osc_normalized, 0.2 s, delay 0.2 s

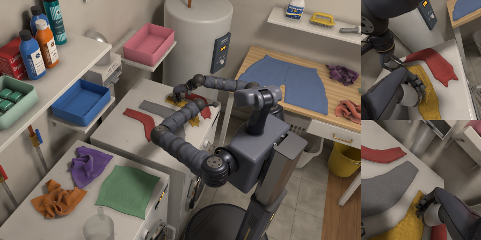R 655 -210 871, 3 2 -100, 94 33 4, 0, tips 16 44 122, 21 57 125, 4 55 124, -12 51 122, -28 54 109. L 500 -181 871, 2 -2 -100, -79 61 -3, 0, tips 16 -44 122, 21 -58 125, 4 -56 124, -12 -53 122, -28 -55 109. Base. Camera -315 944 2224, 44 -55 -71, -74 -67 6

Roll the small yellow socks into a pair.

[0.012, 0.000, 0.001, 0.000, 0.000, 0.000, 1.00, -0.003, -0.028, 0.011, 0.000, 0.010, 0.004, 0.000, 0.000, 0.000, -0.003, 0.006, 0.000, -0.001, 0.007, 0.000, -0.011, -0.002, -0.001, 0.000, 0.000, 0.000, 1.00, -0.004, 0.011, 0.006, 0.000, 0.000, 0.000, 0.000, 0.000, 0.000, 0.000, 0.000, 0.000, 0.000, 0.000, 0.000, 0.000, 0.000, 0.000]
